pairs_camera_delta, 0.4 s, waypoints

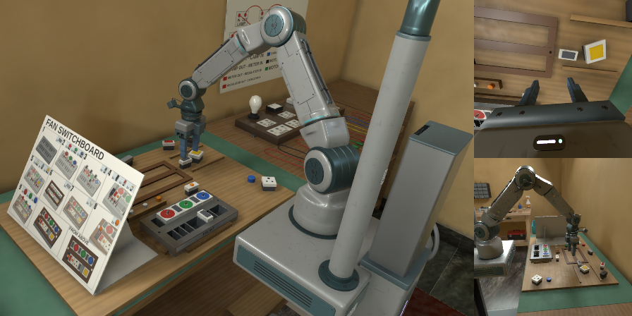R -162 -24 1341, -10 87 47, 50 -36 78, 57. Base. Camera 1578, 10 -87 -48

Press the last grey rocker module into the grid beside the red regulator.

position x=-18 y=-10 z=+58 rotation rx=-1.1 ry=+10.6 rz=+5.7 | base forward=+0 left=+0 turn_left=+0.0
